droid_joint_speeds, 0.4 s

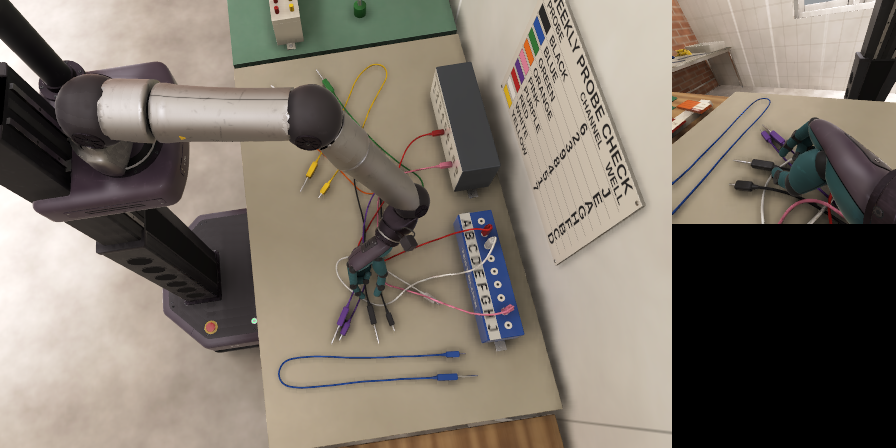R joints 12 89 -3 59 140 -73 29, 469 -273 45, 0 -67 -74, -100 0 0, 9, tips 15 30 124, 16 63 125, 6 43 74, -10 40 66, -21 39 59. Torso joints 930. Base. Camera 422 -490 1168, 0 33 -94, 99 -14 -5

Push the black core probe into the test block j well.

[0.04, 0.13, -0.08, -0.07, -0.08, 0.16, -0.08, 0.90, 0.000, -0.004, 0.000, 0.000, 0.004, 0.000, 0.000, 0.000, 0.000, 0.000, 0.000, 0.000, 0.000, 0.000, 0.000, -0.004, 0.000, 0.000, 0.000]
